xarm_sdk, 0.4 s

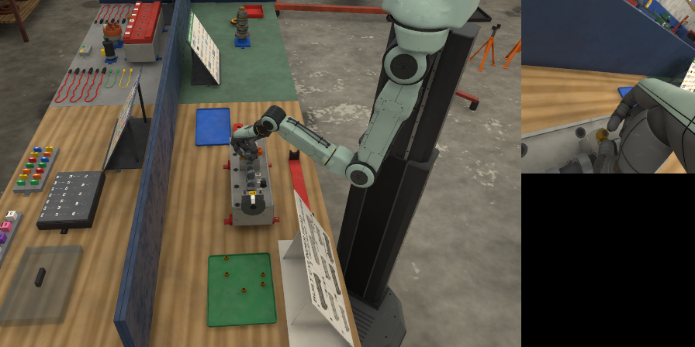R 120 -500 183, 1 0 -100, -17 -99 0, 6, tips 23 38 129, 24 75 130, 8 52 90, -14 48 79. Base. Camera 1145 247 1247, -62 -41 -67, -56 83 2
arm.set_servo_cartesian([120.2, -500.2, 182.8, -179.9, -0.4, -9.7])
arm.set_gripper_position(46)
arm.move_thumb(22.6, 38.0, 128.8)
arm.move_index(23.6, 74.8, 130.5)
arm.move_middle(8.2, 52.0, 89.6)
arm.move_ring(-13.6, 48.3, 79.4)
base.move(0.0, 0.0, 0.0)

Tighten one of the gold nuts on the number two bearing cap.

arm.set_servo_cartesian([127.2, -501.5, 183.2, -180.4, -0.4, -1.8])
arm.set_gripper_position(40)
arm.move_thumb(23.1, 38.3, 128.5)
arm.move_index(23.8, 74.3, 130.2)
arm.move_middle(8.2, 52.0, 89.3)
arm.move_ring(-13.6, 49.0, 78.6)
base.move(0.1, 0.0, 0.0)
